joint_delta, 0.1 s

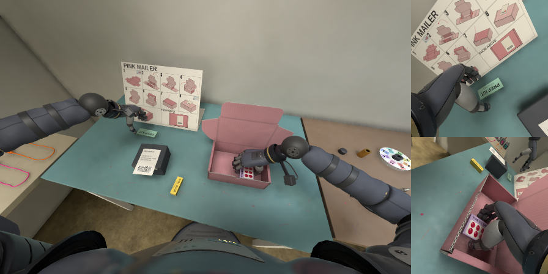R joints 27 58 -46 123 78 -62 -34, 374 -160 822, 0 0 -100, 15 99 0, 64, tips 15 3 124, 21 82 126, 4 82 125, -13 82 121, -28 79 109. L joints 81 70 -92 106 65 -48 33, 556 327 901, 0 0 -100, -98 21 0, 68, tips 15 -5 124, 21 -88 125, 4 -88 125, -12 -88 122, -27 -88 109. Torso joints 667. Base. Head 2 52. Camera 125 3 1372, 62 2 -79, 3 -100 0

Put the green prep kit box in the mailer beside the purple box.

R515509511521514483519498t500505500i500503500m500503500r500503500l500509500 L500500500500500500500499t500500500i500500500m500500500r500501500l500499500 B500500500 E499500
